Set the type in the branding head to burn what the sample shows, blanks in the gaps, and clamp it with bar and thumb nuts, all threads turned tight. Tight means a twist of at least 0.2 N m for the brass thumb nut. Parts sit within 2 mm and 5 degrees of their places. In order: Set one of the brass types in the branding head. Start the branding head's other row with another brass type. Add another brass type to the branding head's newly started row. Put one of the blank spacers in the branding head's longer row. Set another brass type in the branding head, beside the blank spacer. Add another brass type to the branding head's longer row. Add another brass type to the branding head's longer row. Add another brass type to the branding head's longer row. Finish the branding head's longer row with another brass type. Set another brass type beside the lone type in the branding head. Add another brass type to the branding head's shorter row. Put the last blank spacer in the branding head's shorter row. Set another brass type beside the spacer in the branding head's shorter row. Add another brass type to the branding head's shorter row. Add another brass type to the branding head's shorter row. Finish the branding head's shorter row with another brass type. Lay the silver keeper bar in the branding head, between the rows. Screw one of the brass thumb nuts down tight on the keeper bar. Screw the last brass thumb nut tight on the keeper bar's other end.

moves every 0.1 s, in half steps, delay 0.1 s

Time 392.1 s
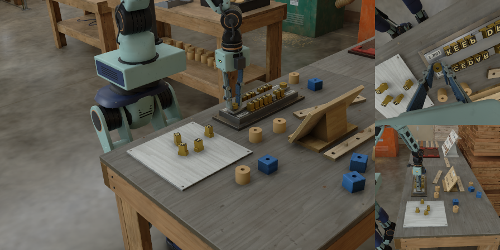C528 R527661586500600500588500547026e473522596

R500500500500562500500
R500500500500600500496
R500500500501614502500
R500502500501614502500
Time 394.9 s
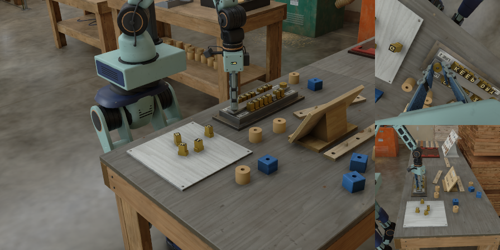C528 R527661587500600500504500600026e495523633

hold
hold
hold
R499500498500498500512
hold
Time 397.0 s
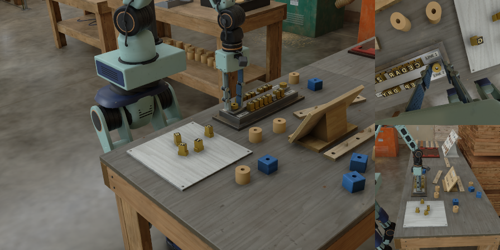C528 R526661586500600500422500437038e485520617

R500500500500388500500
R501500502500388500500
R501500502500388500500
R502500499500386500500
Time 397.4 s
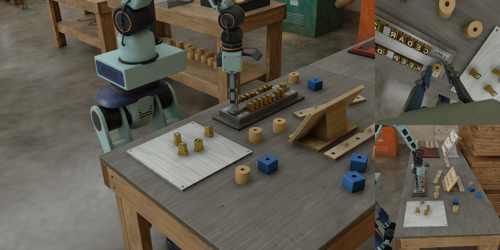C528 R527661586500600500496500400038e482520611

R500500500500386500500
R500500500500388500500
R501500502500388500500e488504478
R501500502500386500500
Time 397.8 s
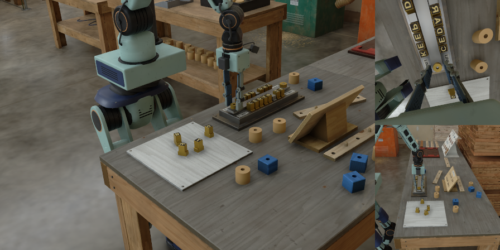C528 R527661586500600500573500431038e478521605

R500500500500388500500
R500500500500388500500
R500500500500388500500
R500500500500410500500
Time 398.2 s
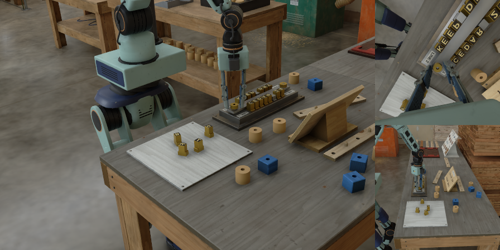C528 R527661586500600500599500510038e475522599

R500500500500442500485
R500500500500470500500
hold
hold
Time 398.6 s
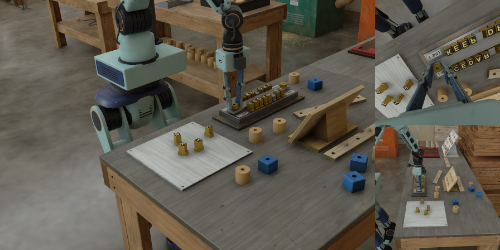C528 R527661586499600500588501547026e473523595

hold
R500500500500532500500
R500502500502578499496
R500502500500608500500
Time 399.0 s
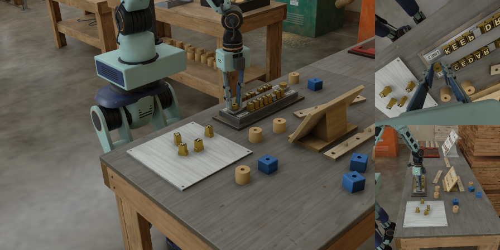C528 R527661586500600500595500531026e473523596

R500502500500614500500
R500502500500614500500
R500502500500616500500
R499502498500616500500
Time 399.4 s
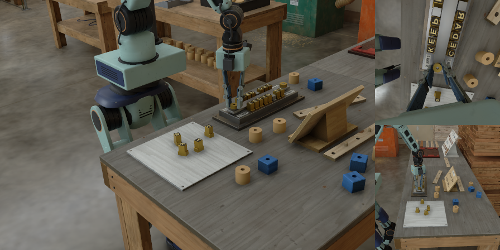C528 R527661586500600500586500448026e476521602

R498502499500614500500
R498502499501616502500
R498502499501616502500
R498502499501616502500
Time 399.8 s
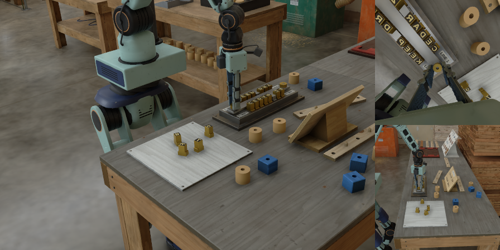C528 R527661586500600500516500401026e480520608

R498502499500616500500
R498502499500616500500
R498502499501616502500
R498502499501616502500
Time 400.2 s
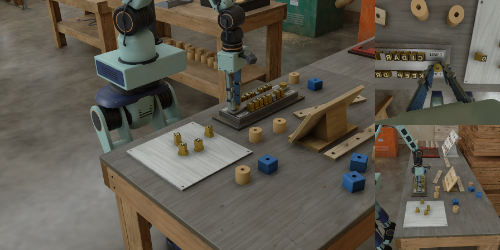C528 R527661586501600500434500425026e483520614

R496502499500616500500
R496502499498618501500
R496502499500616500500
R496502499500616500500
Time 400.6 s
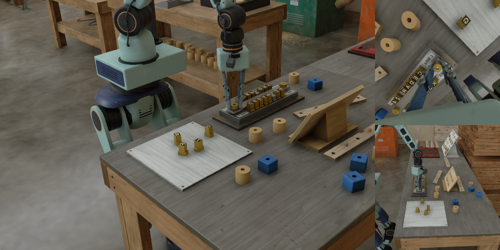C528 R527661587500600500400500502026e487520620

R496502499501616502500
R496502499499616502500
R496502499498616501500
R495502497498614501500
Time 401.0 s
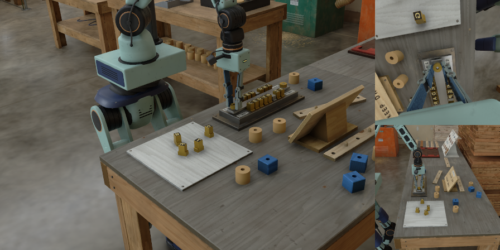C528 R527661587500600500437500578026e491521626

R497500497500614500500
R497500497500584500500
R497500497499540502500
hold
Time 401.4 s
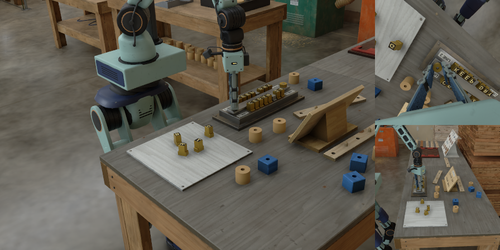C528 R527661587501600500502500600026e494523632

hold
R500500500500500500500
hold
hold
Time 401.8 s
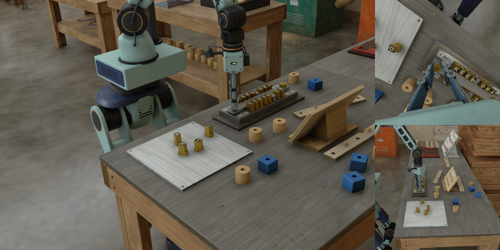C528 R527661587500600500505500600026e495523632

hold
hold
R499500498500500500512
hold
R500500500
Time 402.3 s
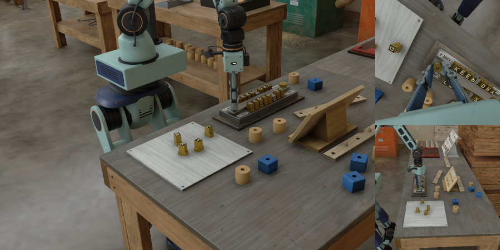C528 R527661587500600500505500600033e495523632

hold
R498500501500476500500
R498500499500432500500
R498500499500398500500
